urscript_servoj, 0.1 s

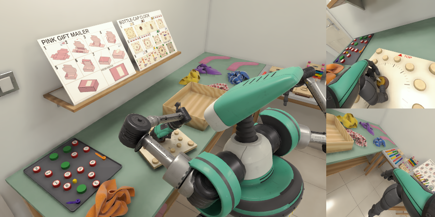R joints 125 138 -66 125 -100 96 -151, 223 -587 207, 1 2 -100, 65 -76 -1, 96, tips 15 -12 123, 21 106 124, 4 106 125, -13 107 122, -28 104 102. L joints 126 18 -112 108 72 -92 146, 533 26 44, 16 -12 -98, -61 -79 0, 18, tips 17 -24 107, 17 -70 108, 6 -44 74, -10 -40 66, -21 -39 59. Torso joints 128. Base. Camera -158 595 824, 64 -54 -55, -64 -77 1
servoj([2.1763, 2.4146, -1.1507, 2.1827, -1.7459, 1.6690, -2.6310]) # right
rq_move(0) # right
set_thumb([0.015, -0.012, 0.123]) # right
set_index([0.021, 0.106, 0.124]) # right
set_middle([0.004, 0.106, 0.125]) # right
set_ring([-0.013, 0.107, 0.122]) # right
set_little([-0.028, 0.104, 0.102]) # right
servoj([2.2036, 0.3065, -1.9501, 1.8797, 1.2520, -1.6101, 2.5427]) # left
rq_move(207) # left
set_thumb([0.017, -0.024, 0.107]) # left
set_index([0.017, -0.070, 0.108]) # left
set_middle([0.006, -0.044, 0.074]) # left
set_ring([-0.010, -0.040, 0.066]) # left
set_little([-0.021, -0.039, 0.059]) # left
set_torso([0.128])
set_base([0.000, 0.000, 0.0000])

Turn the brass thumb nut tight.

servoj([2.1775, 2.4136, -1.1430, 2.1815, -1.7413, 1.6739, -2.6320]) # right
servoj([2.1585, 0.1866, -1.9124, 1.6995, 1.4025, -1.7907, 2.7717]) # left
rq_move(208) # left
set_thumb([0.017, -0.025, 0.106]) # left
set_index([0.016, -0.069, 0.108]) # left
set_torso([0.127])
